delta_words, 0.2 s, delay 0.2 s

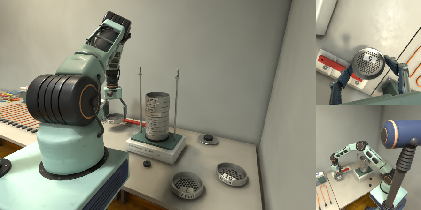R -251 388 956, 1 100 0, -95 1 -33, 107. Base. Camera 465, 0 31 95, 100 -2 0

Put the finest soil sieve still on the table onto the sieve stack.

R right 69 up 72 near 23 tipaway 0 close 12 B500500500
